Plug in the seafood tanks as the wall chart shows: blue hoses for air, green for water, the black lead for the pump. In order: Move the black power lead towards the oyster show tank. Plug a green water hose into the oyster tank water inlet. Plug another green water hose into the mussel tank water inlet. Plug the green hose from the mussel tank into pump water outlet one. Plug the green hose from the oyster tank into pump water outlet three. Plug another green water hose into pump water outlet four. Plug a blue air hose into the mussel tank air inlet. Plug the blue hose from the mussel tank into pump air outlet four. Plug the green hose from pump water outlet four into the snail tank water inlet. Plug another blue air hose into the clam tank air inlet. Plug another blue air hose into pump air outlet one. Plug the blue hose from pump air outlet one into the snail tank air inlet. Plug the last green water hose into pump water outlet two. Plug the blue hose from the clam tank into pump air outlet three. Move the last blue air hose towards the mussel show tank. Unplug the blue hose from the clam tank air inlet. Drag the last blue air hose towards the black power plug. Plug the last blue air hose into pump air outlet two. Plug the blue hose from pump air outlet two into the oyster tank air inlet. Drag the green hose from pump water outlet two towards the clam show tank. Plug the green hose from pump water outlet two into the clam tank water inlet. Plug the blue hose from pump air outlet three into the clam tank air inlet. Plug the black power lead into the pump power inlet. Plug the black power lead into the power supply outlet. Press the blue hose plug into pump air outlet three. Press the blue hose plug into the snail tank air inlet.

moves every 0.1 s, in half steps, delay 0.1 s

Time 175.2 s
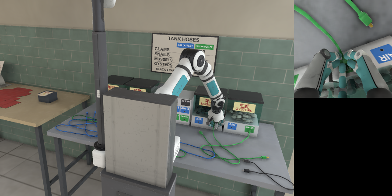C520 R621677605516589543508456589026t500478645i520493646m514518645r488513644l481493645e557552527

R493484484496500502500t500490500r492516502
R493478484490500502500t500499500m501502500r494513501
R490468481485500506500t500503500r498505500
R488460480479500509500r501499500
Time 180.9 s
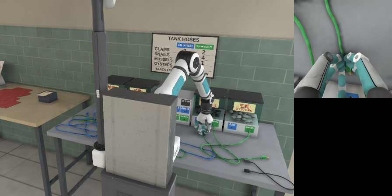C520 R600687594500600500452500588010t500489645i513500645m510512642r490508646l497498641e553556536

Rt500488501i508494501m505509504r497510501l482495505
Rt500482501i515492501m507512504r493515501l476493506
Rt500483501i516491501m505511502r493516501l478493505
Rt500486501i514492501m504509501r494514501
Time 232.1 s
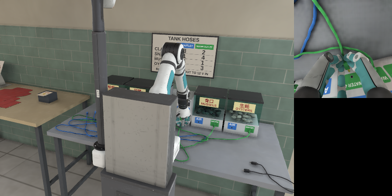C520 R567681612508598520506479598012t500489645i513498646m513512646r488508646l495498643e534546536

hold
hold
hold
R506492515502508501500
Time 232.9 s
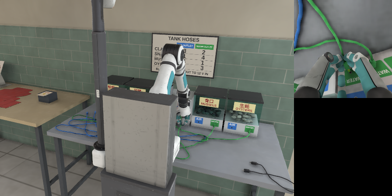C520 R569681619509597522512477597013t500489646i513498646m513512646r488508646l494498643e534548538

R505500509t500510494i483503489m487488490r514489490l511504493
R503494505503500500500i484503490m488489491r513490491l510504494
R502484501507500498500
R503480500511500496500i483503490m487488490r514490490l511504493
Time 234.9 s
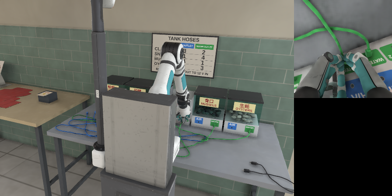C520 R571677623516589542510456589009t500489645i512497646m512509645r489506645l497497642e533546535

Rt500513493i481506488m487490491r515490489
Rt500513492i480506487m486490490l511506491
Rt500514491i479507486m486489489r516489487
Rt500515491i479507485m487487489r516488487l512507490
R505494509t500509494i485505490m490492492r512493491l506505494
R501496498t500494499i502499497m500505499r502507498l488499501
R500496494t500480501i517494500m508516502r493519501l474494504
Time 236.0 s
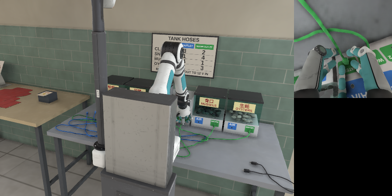C520 R570677622517589543510455589045t500466647i530490646m519525647r482520645l471490646e533544534

R496478483492500504500r496511501
R493470481485500506500t500503500
R488460480478500508500r500502501
R489460483479500509500r502495500
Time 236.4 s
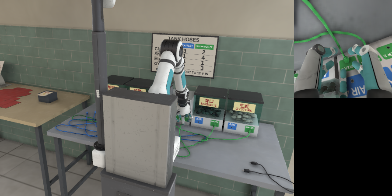C520 R569673619515591538511461591057t500465647i533489646m520528647r477534647l468489646e531542531

R491466489484500507500r503493500
R494480495489500504500
hold
hold
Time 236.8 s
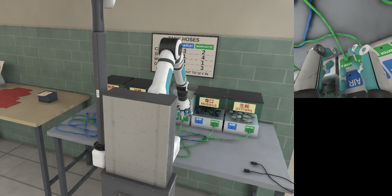C520 R567666616510596526512473595053t500466647i533489646m520528647r479529647l468489646e529540529

hold
R489500491498486499500
R474502481495470493500
R453506469491450489500
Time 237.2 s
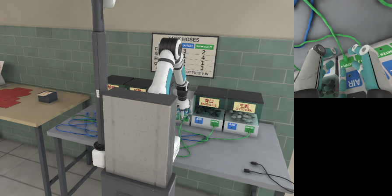C520 R566667616509596525508474596052t500466647i533489646m520528647r480528647l468489646e529540528

R435510459483432489500
R425512456481422489500
R420514452479416490500
R419514450481412492500
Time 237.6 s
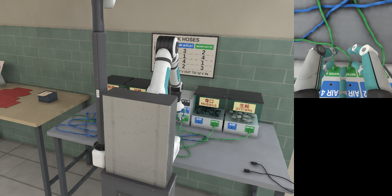C520 R552669608507598519461485591052t500466647i533489646m520528647r480528647l468489646e524537526

R419512450481412495500
R420514452481412497500
R422516453484414500500
R425516453486416501500
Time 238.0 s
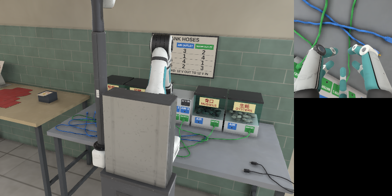C520 R534672597503600508412499548052t500466647i533489646m520528647r480528647l467489646e518535524

R431516455490422502500
R449512465493442502500
R467508477497462500500
R483502489500480500500
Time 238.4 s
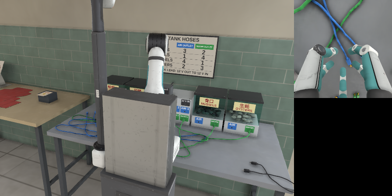C520 R520676589501600501400501498052t500466647i533489646m520528647r480528647l467489646e514534523

hold
hold
hold
R495512506500504503500t500504500i497501500m498497500r502497500l503501500
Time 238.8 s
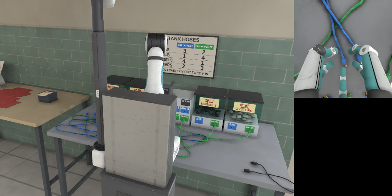C520 R517676587501600501401501485052t500466647i533489646m520528647r480528647l467489646e513534523

R488526514500508503500t500505500i496502500m497496500r503496500l504502500
R487538515499508502500t500505500i496502500m497496500r503495500l504502500
R488542514500506500500t500501500i499500500m499499500r501499500l501500500
R494534508500504500500t500505498i493502498m496494497r505494497l507502498
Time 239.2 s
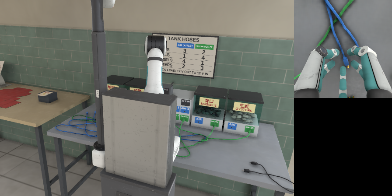C520 R515683590500600500401500490043t500471647i529491646m517524647r483524647l471491646e512537529

R498520499t500501500i499500500m499498500r501499500l501500500
R500508497t500502499i497501499m498497499r502497499l503501499
Rt500507497i491503496m494492496r506491496l509503496
Rt500498501i500500501m501501501r499501501l499500501
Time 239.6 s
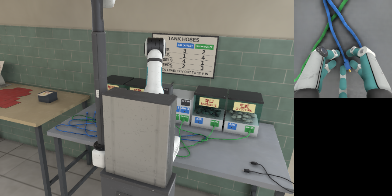C520 R514687591500600500400500491037t500473646i526491646m516522646r485521646l474491646e512540533

Rt500498502r499502502l498499502
Rt500500502i501500503r501501502l499500503
R503500497t500505501i496501501r504496501l505501501
Rt500509500i492503500r506493500l508503500
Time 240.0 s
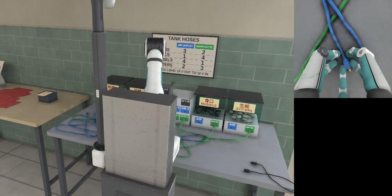C520 R514687591500600500400500491035t500475646i524492647m516522647r486519647l476492647e512540533

Rt500511500i490503500r507491500l510503500
Rt500505500r503496500l505502500
Rt500505500r503496500l505502500
Rt500504498i495501497m497496498r503496497l504501498
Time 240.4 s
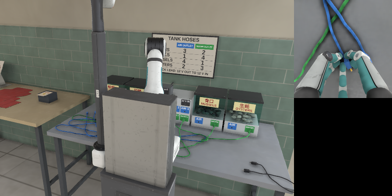C520 R514687591500600500400500491024t500484647i517495647m517523647r490512647l485495647e512540533

Rt500510495i487504493m491489494r509489492l512504493
Rt500515491i479506487m486482490r514483487l519506488
Rt500516490i477506485m486482488r515483485l519507487
Rm488486490r516484486l515506489
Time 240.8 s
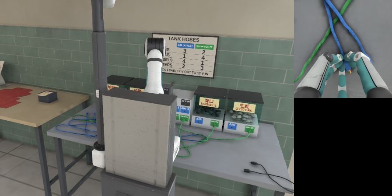C520 R514687591500600500400500491013t500489645i514498645m514515644r490508645l493497643e512540533

Ri480504487
Rt500513492
Rl513505491
hold
hold
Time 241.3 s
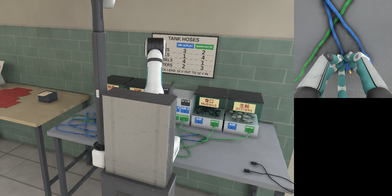C520 R514687591500600500400500491012t500489645i513498645m513513643r489507645l494498642e512540533

R501494498
R501484498m489490492
R511472499502508501500
R526462501502518501500
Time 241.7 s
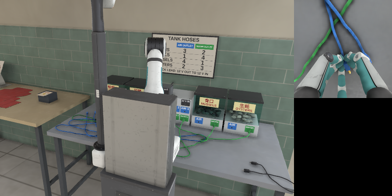C520 R514686591500600500400500491012t500489645i513499645m513512643r489507646l494498642e512540532

R551462501500534500500
R577466502498550499500
R598478504497562500500
R610488506500568500500
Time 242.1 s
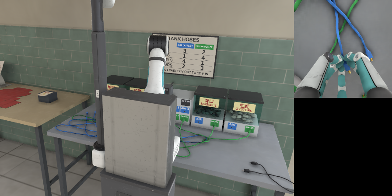C520 R525678591499600500401499516012t500490645i513499645m513512643r489508646l494498642e516537527

R614496504503572500500
R615498503504574498500
R617500504507574498500
R617500504513574497500
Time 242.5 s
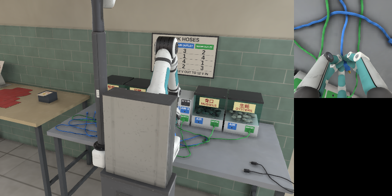C520 R549677593499600502423498564012t500490645i513498645m513512643r489508646l494498642e526538528

R615502503515572497500
R614504504516570500500
R603508508514566502500i480504487
R591512513514562502500
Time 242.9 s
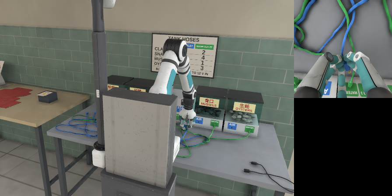C520 R571678594502599510462492592012t500490645i513498645m513512643r489508646l494498642e537541527

R570514522514548502500
R547516531512530502500
R526514532506516500500
R514508524504504498500
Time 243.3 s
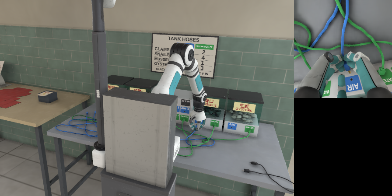C520 R590681599506598519505481598012t500490645i513498645m513512643r489508646l495498642e544546530

R504502514
R500500503501500498500
hold
hold
